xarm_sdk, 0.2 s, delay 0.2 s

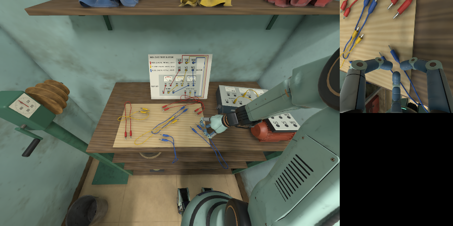R 374 8 946, 28 42 -86, -46 -73 -51, 18, tips 0 -17 132, 15 9 132, -15 9 133. Base. Camera 47 209 1521, 60 -1 -80, -1 -100 0
arm.set_servo_cartesian([373.9, 7.9, 945.7, -149.6, -0.4, -32.8])
arm.set_gripper_position(109)
arm.move_thumb(0.0, -17.2, 132.3)
arm.move_index(14.7, 8.5, 132.2)
arm.move_middle(-14.7, 8.6, 132.5)
base.move(0.0, 0.0, 0.0)

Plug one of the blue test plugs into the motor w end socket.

arm.set_servo_cartesian([377.5, 14.7, 937.3, -149.2, -0.1, -32.3])
arm.set_gripper_position(108)
arm.move_thumb(0.0, -16.7, 131.7)
arm.move_index(15.0, 8.6, 132.3)
arm.move_middle(-14.7, 8.7, 132.6)
base.move(-0.2, 0.1, 0.0)
